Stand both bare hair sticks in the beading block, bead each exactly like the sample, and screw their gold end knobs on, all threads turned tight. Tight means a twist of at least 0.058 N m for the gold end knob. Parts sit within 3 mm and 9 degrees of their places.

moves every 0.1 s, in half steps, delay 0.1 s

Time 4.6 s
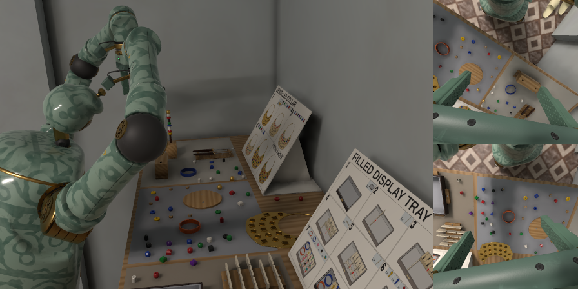C519 R452577499500600500457500590110e460558436 L431567566501600500458500591110e385547609

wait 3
Re502498499 Le502498503
hold
Re503496498 Le503496508
Re505494496 Le502494509
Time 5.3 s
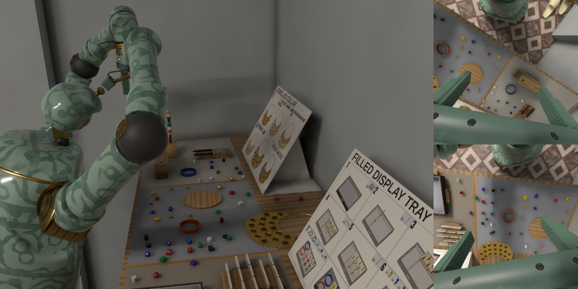C519 R453578499500600500457500590110e460558435 L431567566501600500458500591110e385547610

R497500500e505492496 Le502492509
Re505492496 L497500500e503494510
Re503492495 L500502500e503492510
Re503490495 Le503490510
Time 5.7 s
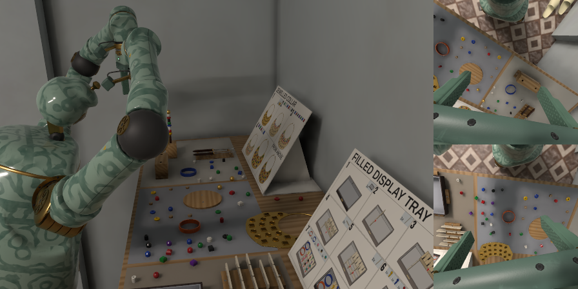C519 R452578499500600500457500590110e461556435 L431567566501600500458500591110e385546611

Re502488493 Le503490510
Re502486493 Le500488510
Re502486493 Le500486510
Re501484492 L498500501e500486510
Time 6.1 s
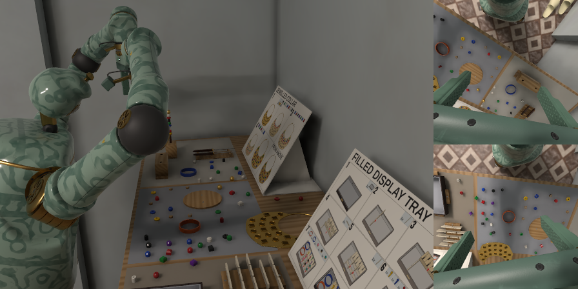C519 R452578499500600500457500590110e462554434 L431567566501600500458500591110e386543613

Re501482492 Le500486510
R499500498e501482492 Le500484510
Re500480490 Le500482510
Re498478491 Le499482508
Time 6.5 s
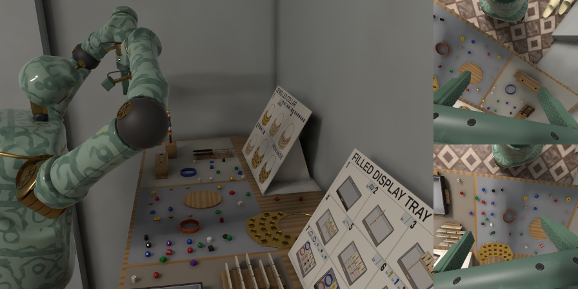C519 R453578499500600500457500590110e462549431 L431567566501600500458500591110e386539616

Re498478491 Le498482507
R497500500e498480491 Le498482507
Re497478492 Le498482507
Re497478492 Le498482507
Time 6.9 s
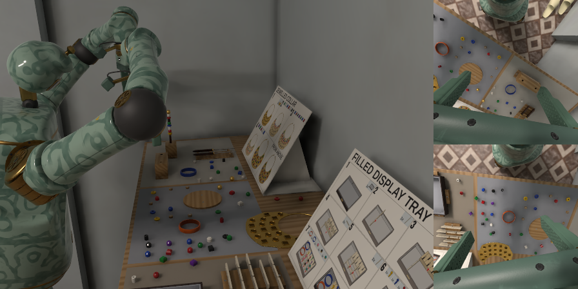C519 R452578499500600500457500590110e461544430 L431567566501600500458500591110e385535618

Re497478492 Le497480505
Re497478492 Le497480505
Re497478492 Le497480505
Re497476492 Le497480505
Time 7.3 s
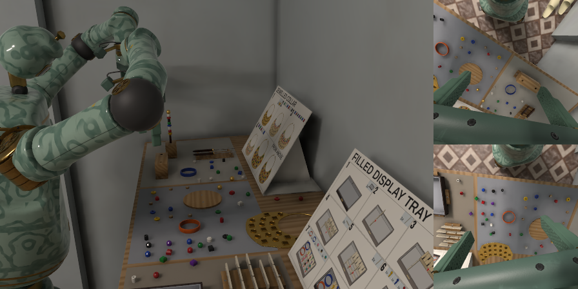C519 R452578499500600500457500590110e461541429 L431567566500600500458500591110e385532618

Re495476494 Le495480504
R497498500e496478495 Le497482502
Re496480495 L497498500e497482502
Re496478495 Le497482502
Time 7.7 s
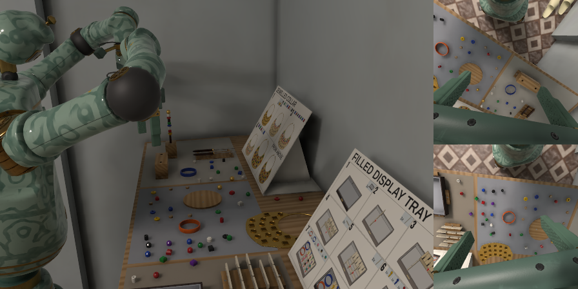C519 R452578499500600500457500590110e460536428 L431567566500600500458500591110e384528619

Re496478495 Le497482502
Re496478495 Le497482502
Re498480497 Le498482501
R497498500e498478497 Le498480501
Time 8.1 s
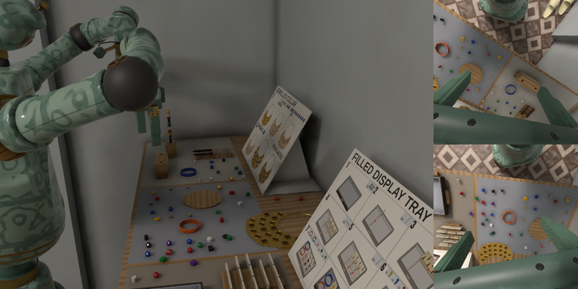C519 R453578499500600500457500590110e460531427 L431567566501600500458500591110e383525620

Re496476495 Le497478500
Re498478497 L499498498e497480500
Re498480497 Le498482501
R499498498e498476497 Le498480501
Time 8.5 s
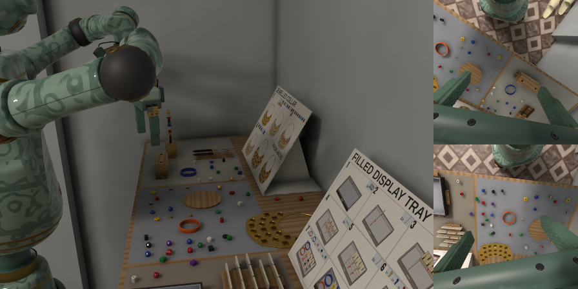C519 R452578499500600500457500590110e459526427 L431567566500600500458500591110e383520620

Re496474498 Le498478501
Re496474498 Le497480502
Re497478500 Le497482500
Re497482500 Le500484500
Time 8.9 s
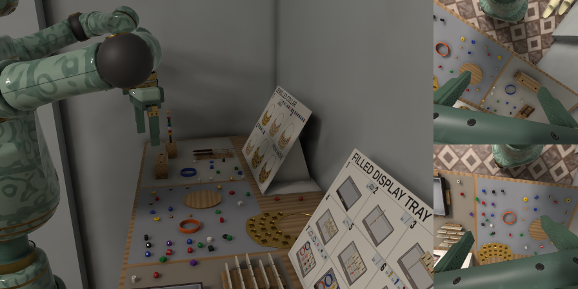C519 R452578499500600500457500590110e458520427 L431567566501600500458500591110e382515620

Re499486498 Le498488501
L499494498
R497498500e499488498 Le500488500
Re499486498
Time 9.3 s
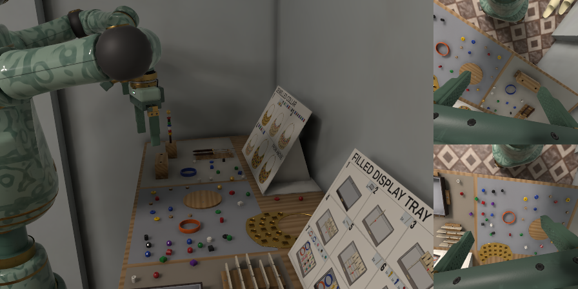C519 R452578499500600500457500591110e458518427 L431567566500600500458500591110e382513620

hold
Re499492498 Le500494500
hold
L500496500
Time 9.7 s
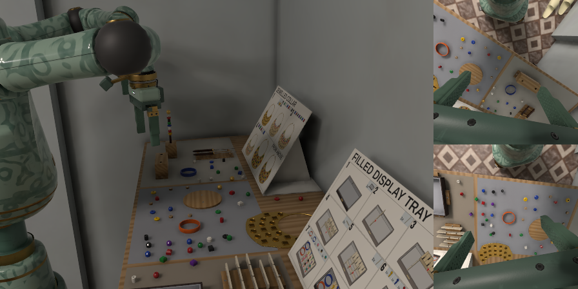C519 R452578499500600500457500590110e458516427 L431567566501600500458500591110e382512620

R497498500
Re498494501 Le498494501
hold
R499498498
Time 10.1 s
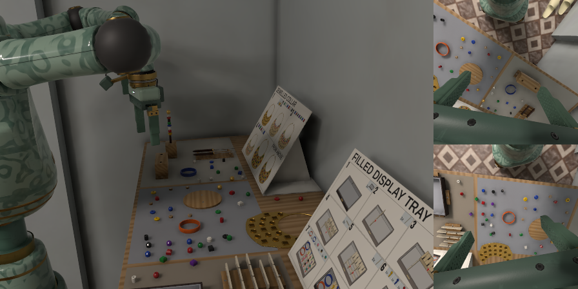C519 R452577499500600500457500591110e458515427 L431567566501600500458500591110e382511620

hold
hold
hold
B502502495
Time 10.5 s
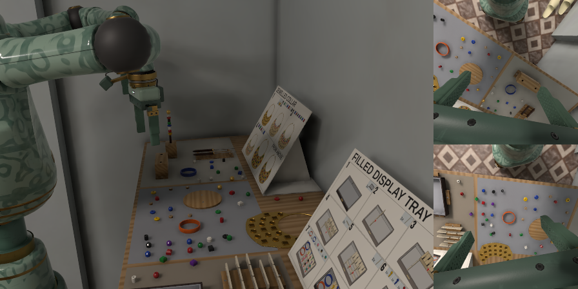C519 R452577499500600500457500591110e458515427 L431567566501600500458500591110e382511620

B505507483
B510513469
B515518456
B519522444
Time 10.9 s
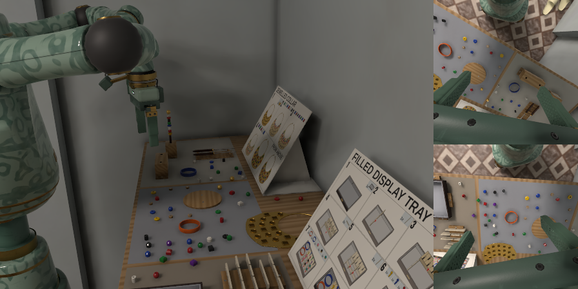C519 R453577497500600500465500594110e453515424 L438566565501600500466500594110e393511623

B523526435
B525529428
B526530424
B527530423
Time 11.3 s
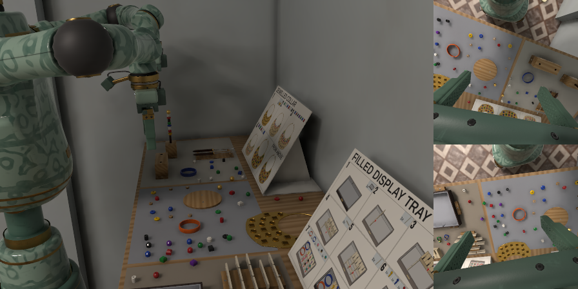C519 R455577491500600500482500598110e444515421 L451567561501600500483500598110e414511626

B526530425
B524528431
B521525439
B518521449
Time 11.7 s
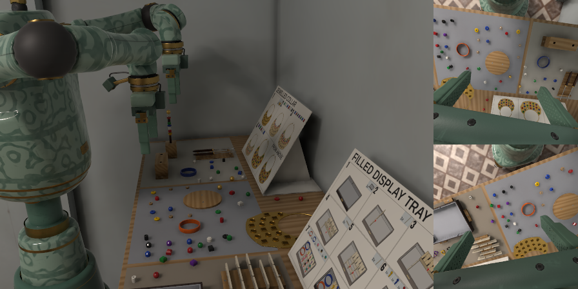C519 R456577484500600500505500600110e427515418 L468567553501600500506500600110e450511624

B513516461
B508510475
B504505489
hold
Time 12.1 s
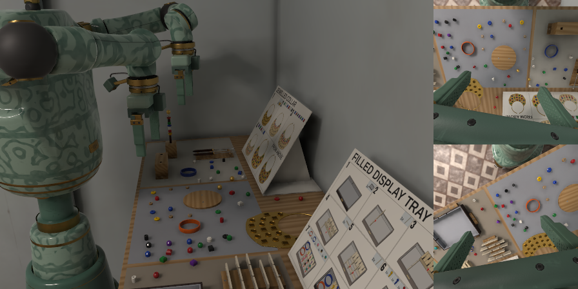C519 R456577482500600500513500599110e421515418 L474567549500600500514500599110e461511621

hold
hold
hold
L499504508500500500460
L500510520500498500460
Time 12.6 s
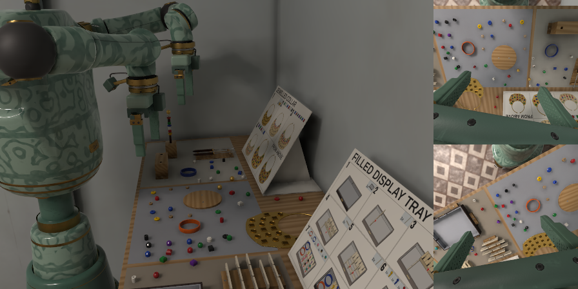C519 R456577482500600500513500599110e421515418 L474567550501600500514500599110e461511622

L502522539500484497460
L504532558500468497460
L506542576502452496460
L508548585502438493485
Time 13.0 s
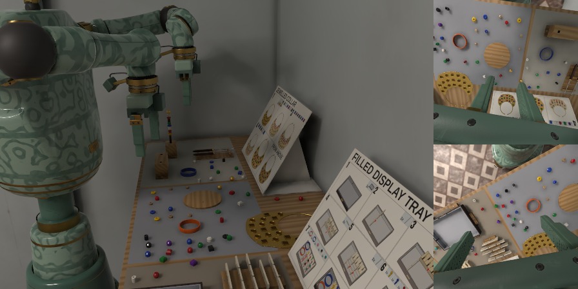C519 R456577482500600500513500599110e421515418 L475572559502600500498500600028e459513629

L507548586502430493500
L506546582502428493500
L505542578505428493500
L505542575505430493500
